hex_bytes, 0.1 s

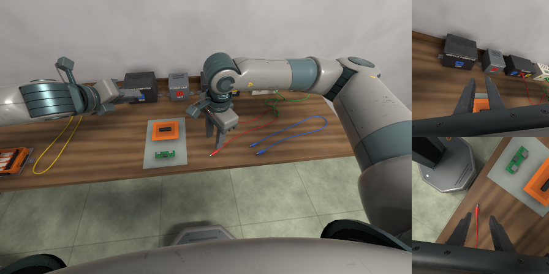R 29 488 329, -2 100 -1, -54 0 84, 45. L -250 402 454, 27 61 74, 86 -50 10, 25. Base. Camera 565, 0 82 57, 100 0 0

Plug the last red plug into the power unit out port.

80E7F08227FF7F87E3A50800800800800800800CDF800800800
